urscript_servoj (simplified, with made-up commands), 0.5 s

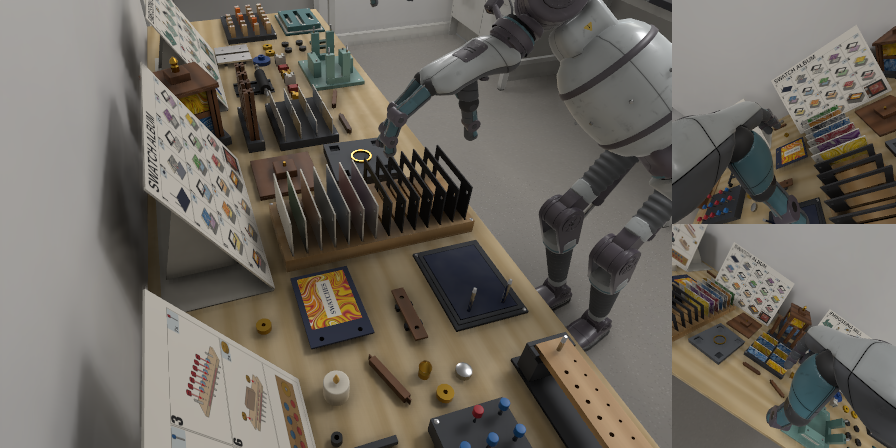R joints 49 74 7 127 71 -91 39, 584 -433 288, 0 5 -100, 100 -8 -1, 50, tips 22 8 153, 22 103 155, 8 54 93. L joints 88 26 -41 107 29 -96 44, 824 79 243, 17 -1 -99, -99 3 -17, 119, tips 21 25 145, 30 -140 147, 6 -141 148. Torso joints 410. Base. Camera 1245 590 650, -33 -66 -67, -89 45 -1
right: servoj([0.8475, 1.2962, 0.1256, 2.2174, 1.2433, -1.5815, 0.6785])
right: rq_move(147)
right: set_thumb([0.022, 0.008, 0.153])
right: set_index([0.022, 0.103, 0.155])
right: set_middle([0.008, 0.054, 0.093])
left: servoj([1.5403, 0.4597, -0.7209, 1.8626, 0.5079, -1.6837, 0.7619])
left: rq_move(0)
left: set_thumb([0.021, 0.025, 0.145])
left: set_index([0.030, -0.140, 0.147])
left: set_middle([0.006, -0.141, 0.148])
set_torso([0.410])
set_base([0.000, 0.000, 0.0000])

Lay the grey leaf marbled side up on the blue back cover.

right: servoj([1.2036, 1.0905, -0.2488, 2.1561, 1.0466, -1.6576, 0.7988])
right: rq_move(209)
right: set_thumb([0.022, 0.028, 0.153])
right: set_index([0.023, 0.082, 0.155])
left: servoj([1.4588, 0.5343, -0.7043, 1.9692, 0.4250, -1.5521, 0.7779])
left: set_thumb([0.021, 0.021, 0.147])
left: set_index([0.030, -0.139, 0.148])
left: set_middle([0.006, -0.139, 0.149])
set_base([0.000, 0.000, -0.0001])
